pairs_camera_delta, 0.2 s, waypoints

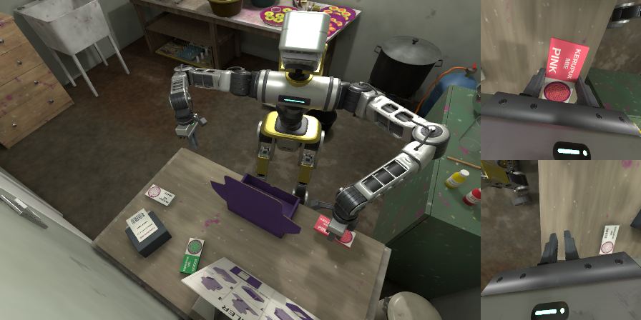R -192 -64 1044, 15 72 68, -26 69 -68, 14. L 318 237 839, 8 60 79, 57 -68 46, 56. Base. Camera 969, -5 -60 -80

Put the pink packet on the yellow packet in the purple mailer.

R: position x=+1 y=+1 z=+0 rotation rx=+0.2 ry=+0.6 rz=+0.1 | L: position x=-91 y=-69 z=+34 rotation rx=-0.1 ry=-0.2 rz=-0.6 grip=-1 | base forward=-1 left=+0 turn_left=+0.0
